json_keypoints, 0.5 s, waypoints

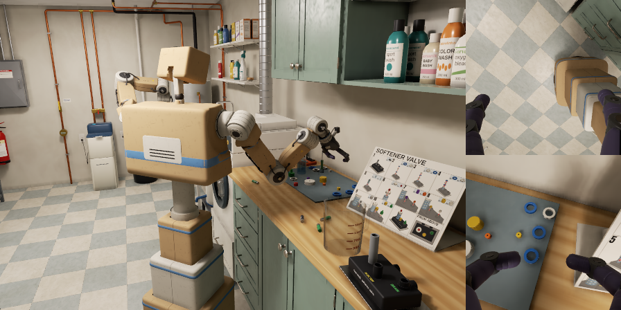R 413 -585 195, 56 -32 -77, -49 -87 1, 49, tips 0 -33 131, 0 32 131. L 365 368 227, 0 0 -100, 0 -100 0, 126, tips 0 75 146, 0 -74 147. Base. Camera -1166 -889 642, 85 46 -26, 47 -88 -2
{"right": {"points": [346.1, -547.2, 287.3, 429.8, -555.1, 195.0, 396.5, -615.1, 195.5], "thumb": [0.0, -32.8, 130.9], "index": [0.0, 32.4, 130.7]}, "left": {"points": [365.4, 367.9, 346.9, 365.2, 294.8, 226.9, 365.3, 440.9, 226.9], "thumb": [0.0, 74.6, 146.0], "index": [0.0, -74.0, 146.6]}, "base": [0.0, 0.0, 0.000]}

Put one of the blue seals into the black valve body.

{"right": {"points": [443.9, -566.8, 156.4, 474.6, -544.8, 37.3, 438.0, -603.5, 37.1], "thumb": [0.0, -32.9, 130.8], "index": [0.0, 33.0, 131.1]}, "left": {"points": [365.6, 367.4, 347.0, 365.3, 294.3, 227.0, 365.3, 440.4, 227.1]}, "base": [0.0, 0.1, 0.001]}
